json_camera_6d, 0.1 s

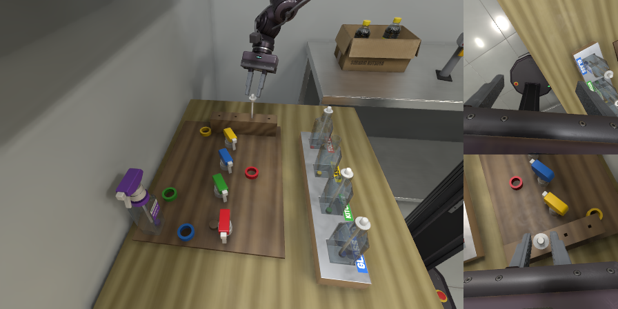R 71 -205 765, -20 96 20, -92 -25 28, 28. L 367 126 199, 2 71 70, -74 -46 49, 110. Base. Camera 562, -2 -71 -70
{"right": {"position": [0.071, -0.205, 0.765], "rotation": [-0.323, 0.132, -0.937, -0.925, -0.255, 0.282], "gripper": 0.028}, "left": {"position": [0.367, 0.126, 0.199], "rotation": [-0.672, 0.533, -0.515, -0.740, -0.462, 0.488], "gripper": 0.110}, "base": [0.000, 0.000, 0.000]}

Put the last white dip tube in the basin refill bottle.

{"right": {"position": [0.072, -0.204, 0.766], "rotation": [-0.323, 0.132, -0.937, -0.925, -0.255, 0.282], "gripper": 0.028}, "left": {"position": [0.368, 0.126, 0.198], "rotation": [-0.672, 0.532, -0.516, -0.740, -0.461, 0.489], "gripper": 0.110}, "base": [0.000, 0.000, 0.000]}
